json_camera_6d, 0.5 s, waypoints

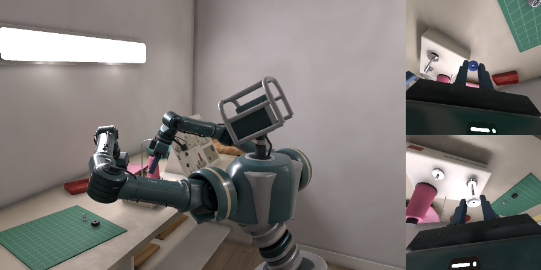R -199 134 1281, -40 90 16, 9 21 -97, 31. L -328 171 1232, -1 82 58, -100 -3 2, 23. Base. Camera 553, 3 -98 -21
{"right": {"position": [-0.199, 0.134, 1.281], "rotation": [0.912, 0.375, 0.169, 0.092, 0.214, -0.973], "gripper": 0.031}, "left": {"position": [-0.328, 0.171, 1.232], "rotation": [-0.030, 0.575, -0.818, -0.999, -0.029, 0.017], "gripper": 0.023}, "base": [0.000, 0.000, 0.000]}

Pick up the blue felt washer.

{"right": {"position": [-0.203, 0.144, 1.281], "rotation": [0.911, 0.376, 0.169, 0.093, 0.214, -0.973], "gripper": 0.028}, "left": {"position": [-0.314, 0.167, 1.239], "rotation": [-0.107, 0.605, -0.789, -0.994, -0.050, 0.096], "gripper": 0.020}, "base": [0.000, 0.000, -0.001]}
